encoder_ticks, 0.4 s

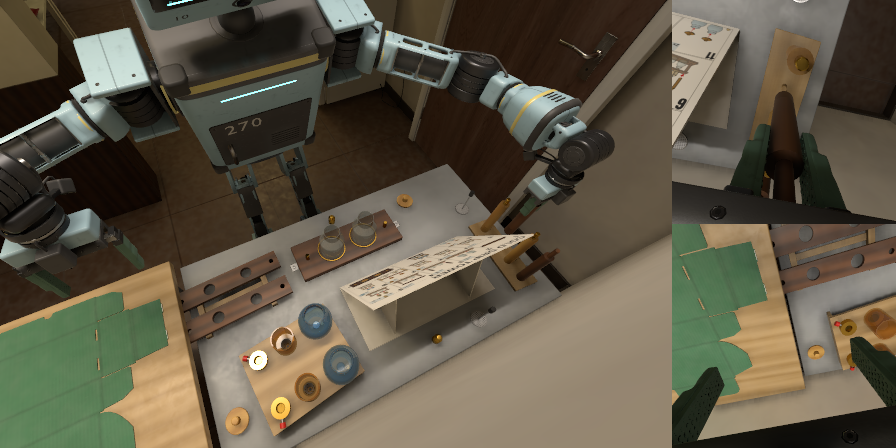R joints 93 75 -43 122 -87 110 -135, 401 -386 1104, 17 -1 -98, 0 100 -1, 110. L joints 97 55 -69 54 78 -92 -4, 569 552 934, 1 0 -100, 2 100 0, 25. Torso joints 445. Base. Camera 755 -107 1604, -47 23 -86, 43 90 0
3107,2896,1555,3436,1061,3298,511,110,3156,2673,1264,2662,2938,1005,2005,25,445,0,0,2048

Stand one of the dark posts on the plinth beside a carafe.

3108,2896,1555,3436,1061,3298,511,110,3206,2712,1302,2828,2953,888,2083,0,445,0,0,2048
